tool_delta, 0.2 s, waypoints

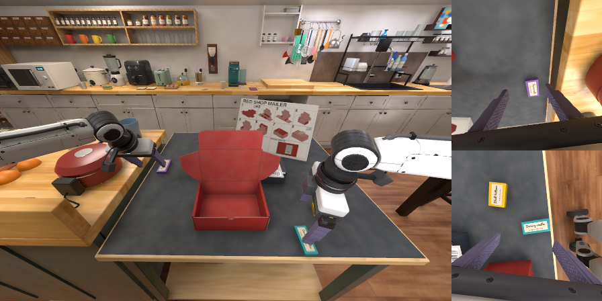R 237 411 256, 3 99 12, -30 12 -95, 119. L -298 386 470, 0 87 50, -100 0 -1, 82. Base. Head 0 34. Camera 517, 0 56 83, 100 0 0

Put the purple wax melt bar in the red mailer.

R524511526489499474500 L462506543500501500500 B500500500
